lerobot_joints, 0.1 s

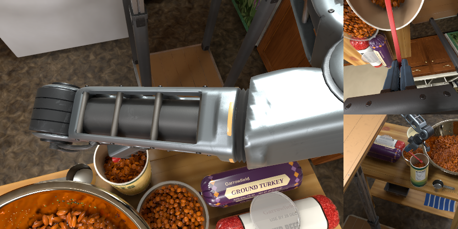R joints 12 101 109 108 70 100 -26, 571 -311 334, 0 56 -83, -100 -1 0, 8. Torso joints 481. Camera 741 -337 838, -38 13 -92, 26 97 3
{"j1.pos": 12.1, "j2.pos": 100.9, "j3.pos": 108.7, "j4.pos": 107.5, "j5.pos": 69.7, "j6.pos": 99.8, "j7.pos": -25.8, "grip.pos": 8, "t1.pos": 481.1}

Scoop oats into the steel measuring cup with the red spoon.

{"j1.pos": 20.6, "j2.pos": 101.2, "j3.pos": 115.9, "j4.pos": 98.1, "j5.pos": 64.9, "j6.pos": 102.7, "j7.pos": -22.3, "grip.pos": 6, "t1.pos": 481.3}
